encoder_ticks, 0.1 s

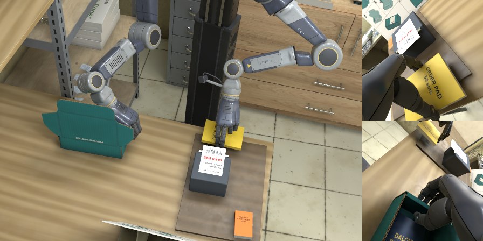R joints -21 33 30 58 21 -96 -110, 485 -66 900, 6 2 -100, -26 97 0, 25, tips 15 27 124, 21 67 125, 4 67 125, -12 67 121, -28 69 109. L joints 82 53 -146 114 -11 -71 93, 330 229 900, -2 7 -100, -96 -27 0, 95, tips 15 11 123, 23 -99 126, 7 -99 125, -10 -43 56, -22 -41 51. Torso joints 748. Base. Camera 1413 524 2174, -62 -26 -74, -45 89 6
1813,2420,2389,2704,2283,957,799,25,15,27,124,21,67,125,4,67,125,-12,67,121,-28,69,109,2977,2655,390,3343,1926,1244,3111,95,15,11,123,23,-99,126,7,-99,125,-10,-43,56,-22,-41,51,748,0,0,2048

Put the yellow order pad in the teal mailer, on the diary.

1815,2418,2389,2696,2284,967,793,26,15,27,123,21,67,126,4,67,125,-12,67,121,-28,69,109,2980,2662,388,3345,1927,1250,3111,81,15,-19,127,22,-85,128,6,-82,125,-10,-43,56,-21,-41,52,748,0,0,2048
